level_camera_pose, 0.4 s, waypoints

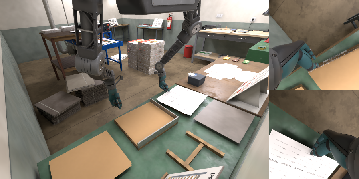R 253 610 977, 56 56 -61, -30 82 48, 0, tips 15 37 125, 16 54 126, 7 44 74, -10 40 66. L -124 587 756, 48 56 -67, 39 -82 -41, 7, tips 15 -31 124, 15 -62 125, 6 -44 75, -10 -40 66. Base. Camera 1465, -2 51 86, 100 4 0
R563652494556556439470582548000t500500500i500500500m500500500r500500500 L469647439548556433539418459007t500500500i500500500m500500500r500500500 B500500500

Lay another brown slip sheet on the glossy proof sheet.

R564644493556556439469582548000t500511496i501491497m500500497r500501498 L458650417548556432539418459007i500499500
